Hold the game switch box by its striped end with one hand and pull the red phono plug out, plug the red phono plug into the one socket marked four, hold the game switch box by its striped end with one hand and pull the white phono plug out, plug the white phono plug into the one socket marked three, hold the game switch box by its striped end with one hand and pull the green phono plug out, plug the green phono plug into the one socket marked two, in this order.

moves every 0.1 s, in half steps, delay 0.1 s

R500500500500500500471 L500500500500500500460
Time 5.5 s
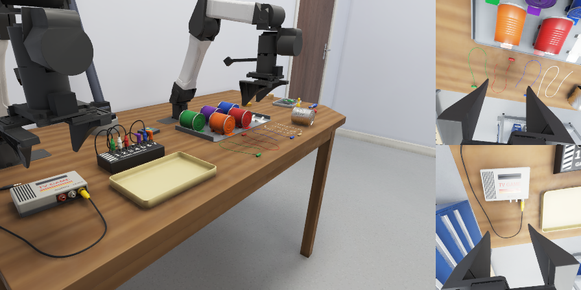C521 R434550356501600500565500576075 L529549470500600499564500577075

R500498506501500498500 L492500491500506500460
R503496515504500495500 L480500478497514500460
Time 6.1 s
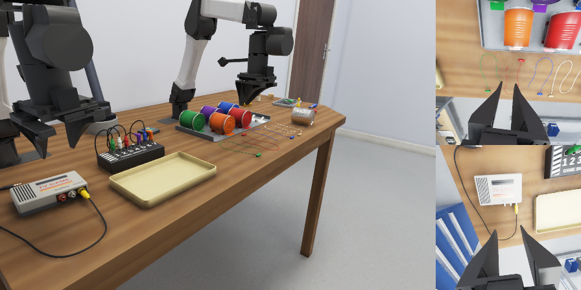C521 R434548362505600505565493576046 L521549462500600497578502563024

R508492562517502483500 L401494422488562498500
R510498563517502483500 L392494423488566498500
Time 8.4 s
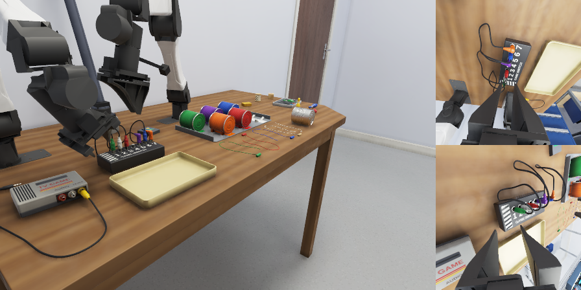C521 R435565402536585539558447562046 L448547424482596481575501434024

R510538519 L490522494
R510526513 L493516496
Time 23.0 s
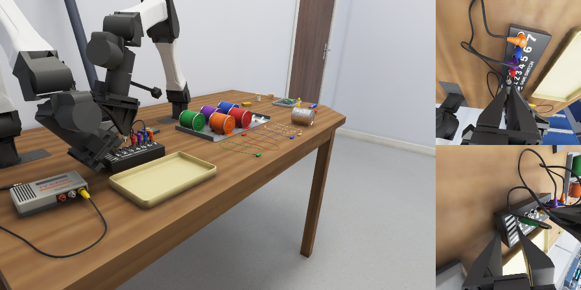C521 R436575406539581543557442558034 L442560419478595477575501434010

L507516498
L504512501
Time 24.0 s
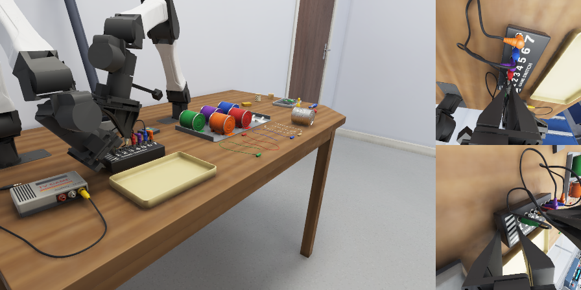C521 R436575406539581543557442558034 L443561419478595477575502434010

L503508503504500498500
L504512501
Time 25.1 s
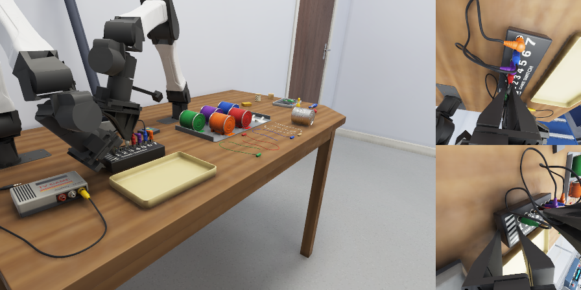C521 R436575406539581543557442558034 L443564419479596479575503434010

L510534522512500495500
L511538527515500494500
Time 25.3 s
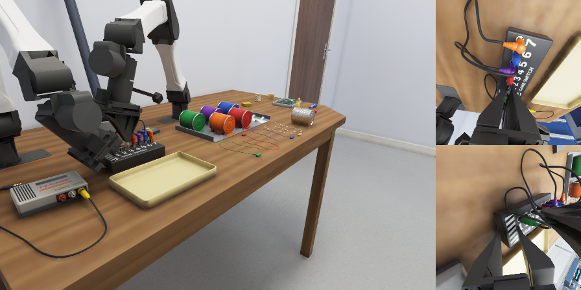C521 R436575406539581543557442558034 L443565419479596479575503434010

L511540530518500494500
L513536532519500493500
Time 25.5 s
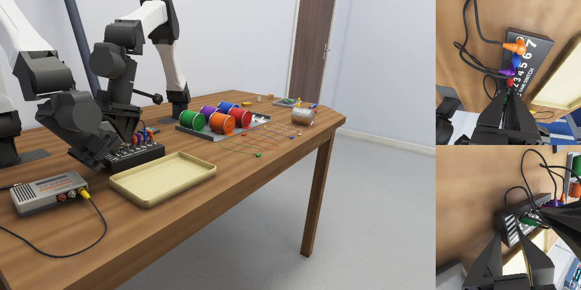C521 R436575406539581543557442558034 L443566419479596480575503434010

L511528527516500493500
L509516518509500495500
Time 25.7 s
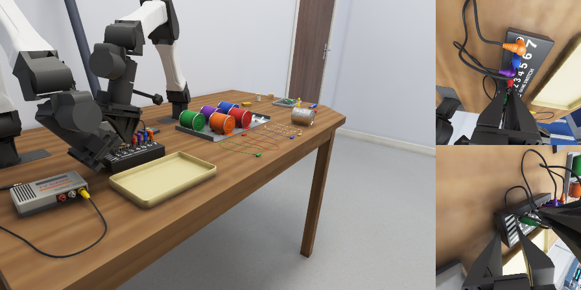C521 R436575406539581543557442558034 L443567420479596481575503434010

L505504509504500498500
L504494501498500499500
L503492500498500499500
L503494500498500499500
L503494500
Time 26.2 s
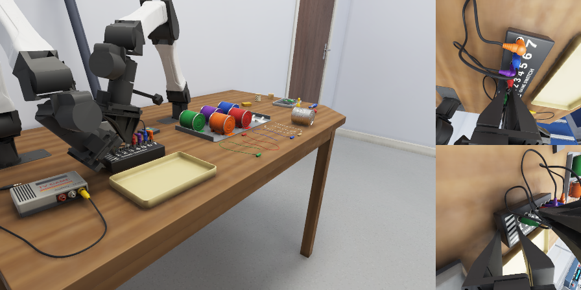C521 R436575406539581543557442558034 L443565419478595479575503434010

hold
hold
L503496500498500499514
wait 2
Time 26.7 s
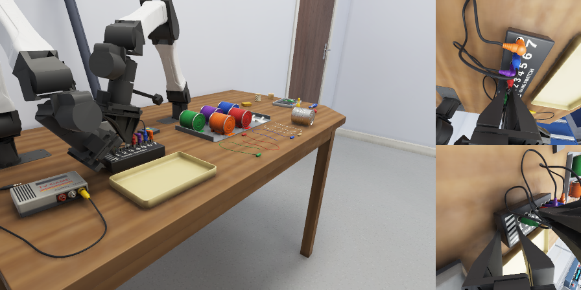C521 R436575406539581543557442558034 L443565419478595479575502434018

hold
L500486500
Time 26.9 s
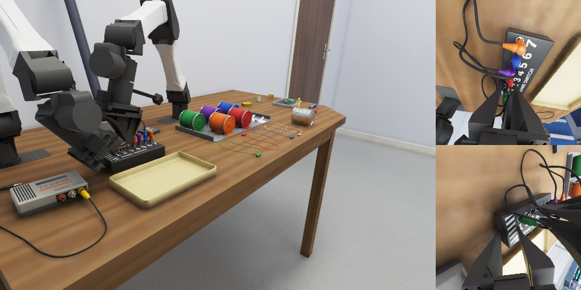C521 R436575406539581543557442558034 L443565419478595479575502434024

L496466502499502502500
L496446502
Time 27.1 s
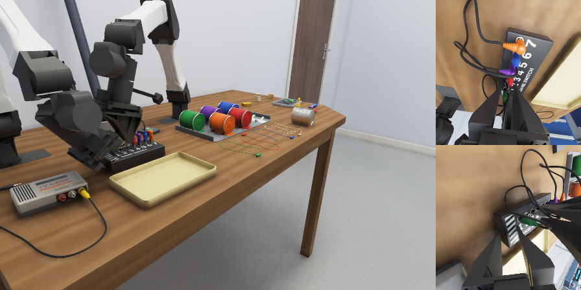C521 R436575406539581543557442558034 L443565419478595479575502434024

L497432503
L497436497493500505500
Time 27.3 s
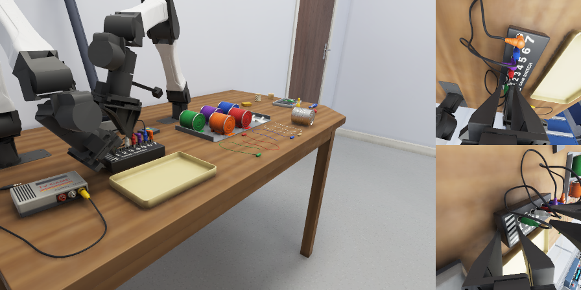C521 R436575406539581543557442558034 L442559419478595478575503434024

L492452485482500516500
L484486479480500517500
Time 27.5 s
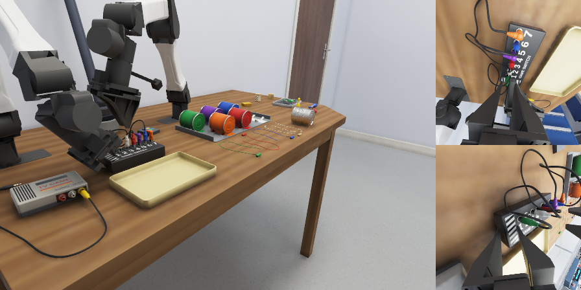C521 R436575406539581543557442558034 L442554419477595477575502434024

L481524479485500511500
L483548483
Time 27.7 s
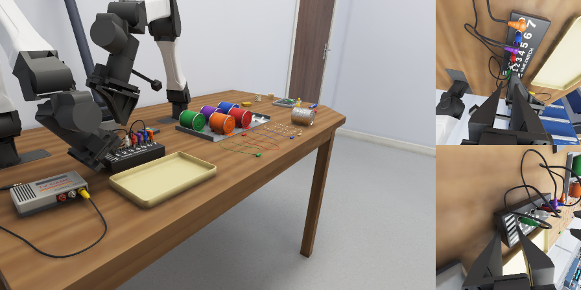C521 R436575406539581543557442558034 L441552417471591471575502433024

L486552486
L484550484
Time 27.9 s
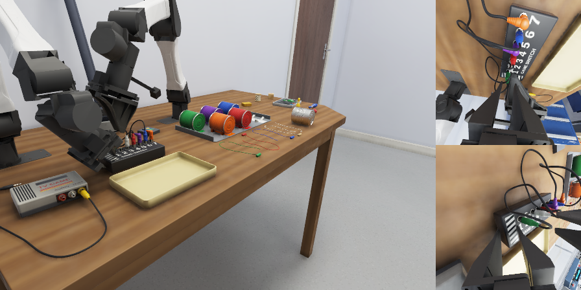C521 R436575406539581543557442558034 L439557415470590468575501433024

L483544483
L484534482
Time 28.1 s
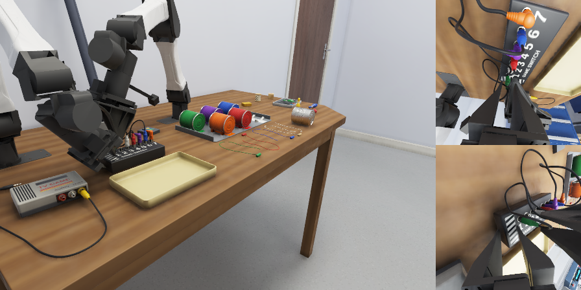C521 R436575406539581543557442558034 L438562414470590468575502433024

L489522488
L494510492
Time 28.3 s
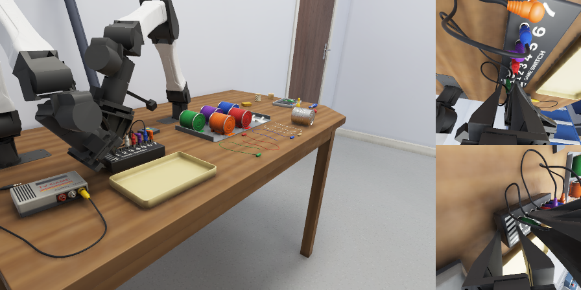C521 R436575406539581543557442558034 L436564412470590469575502433024

L497504495
hold
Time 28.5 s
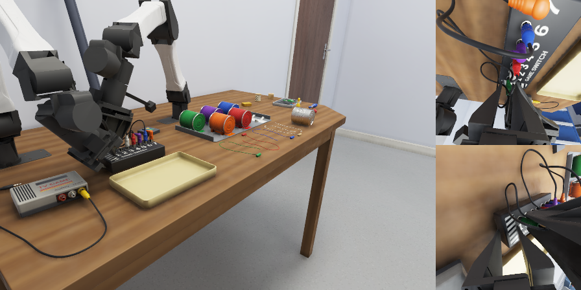C521 R436575406539581543557442558034 L436565412470590469574502433024

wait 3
L500502494498500499476
hold
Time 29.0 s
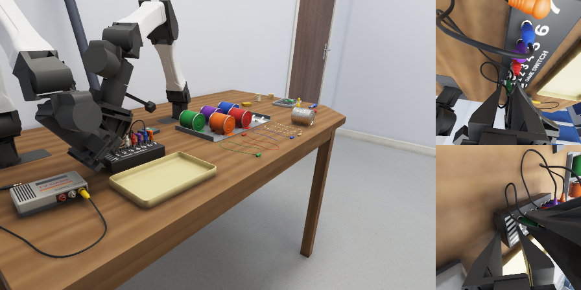C521 R436575406539581543557442558034 L436565412470590469574502433024

hold
L500500497
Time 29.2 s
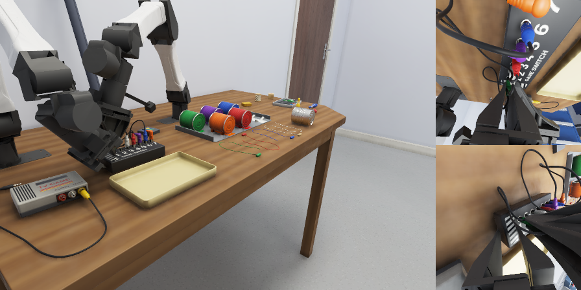C521 R436575406539581543557442558034 L436565412470590469574502433011

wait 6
R457566427447496526500 L500490500
R452568426443494528500 L503478503
R451568425 L505468504497498500500
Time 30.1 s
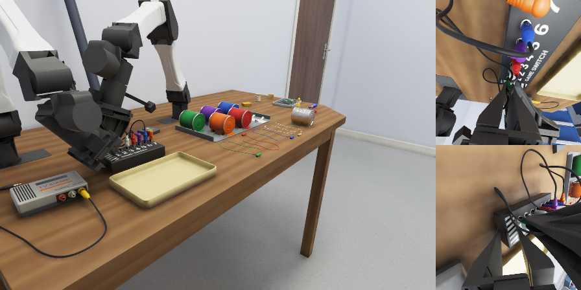C521 R436575406539581543557442558034 L436565412470590469574501433010

L503460505
R451568425444494529500 L500460506
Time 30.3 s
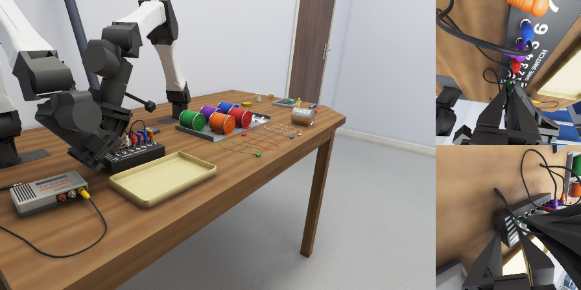C521 R436575406539581543557442558034 L436564412470590468575501433010

L502464507
L509480518499500502500
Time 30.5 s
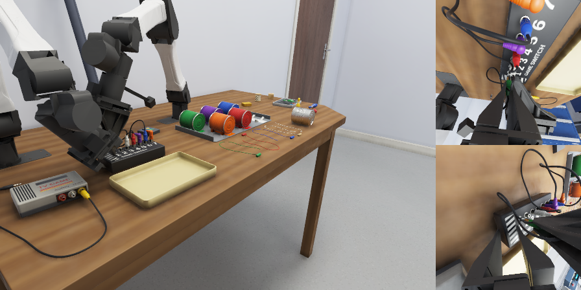C521 R436575406539581543557442558034 L436560412470589467575500433010

L512494529
L516502524500502500500
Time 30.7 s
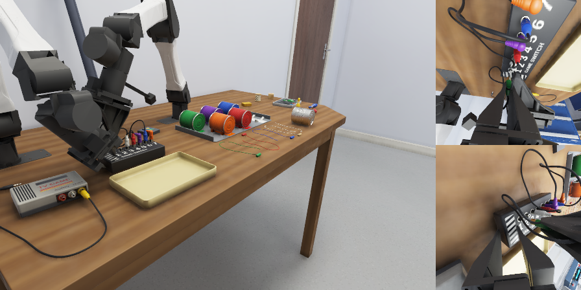C521 R436575406539581543557442558034 L437559413469589466575501433010

L515508510497502500500
L510508501
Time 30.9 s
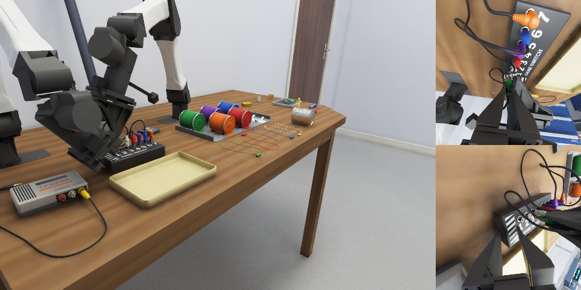C521 R436575406539581543557442558034 L438559415469589467574501433010

hold
hold
